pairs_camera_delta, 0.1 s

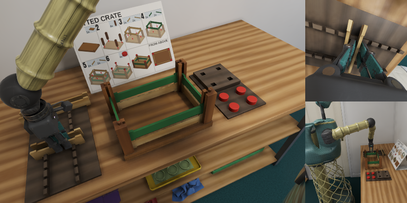R -297 136 631, 9 70 71, 38 64 -67, 16. Base. Camera 1361, -9 -70 -71

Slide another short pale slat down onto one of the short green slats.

position x=-1 y=+0 z=+0 rotation rx=+0.0 ry=-0.1 rz=-0.1 grip=-16 | base forward=+0 left=+0 turn_left=+0.0
